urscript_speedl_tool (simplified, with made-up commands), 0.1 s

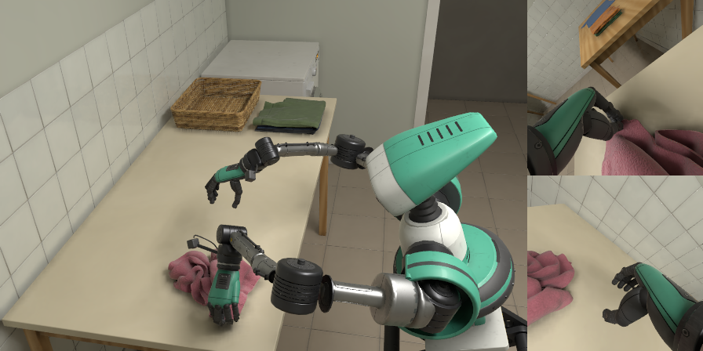R -154 888 1330, -17 99 4, -96 -17 24, 52, tips 15 13 125, 21 80 126, 4 80 125, -13 80 122, -28 82 109. L -152 1029 996, 0 100 -1, 22 1 98, 0, tips 15 -36 125, 22 -49 125, 8 -49 125, -13 -47 122, -28 -49 109. Base. Camera 1046, -2 52 86, 100 4 0

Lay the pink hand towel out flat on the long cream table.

right: speedl(in_tool([0.000, 0.000, 0.000, 0.00, 0.00, 0.00]), a=5)
right: rq_move(116)
right: set_thumb([0.000, 0.000, 0.000])
right: set_index([0.000, 0.000, 0.000])
right: set_middle([0.000, 0.000, 0.000])
right: set_ring([0.000, 0.000, 0.000])
right: set_little([0.000, 0.000, 0.000])
left: speedl(in_tool([0.006, 0.008, -0.010, 0.00, 0.00, 0.00]), a=5)
left: rq_move(255)
left: set_thumb([0.000, 0.000, 0.000])
left: set_index([0.000, 0.000, 0.000])
left: set_middle([0.000, 0.000, 0.000])
left: set_ring([0.000, 0.000, 0.000])
left: set_little([0.000, 0.000, 0.000])
set_base([0.000, 0.000, 0.00])
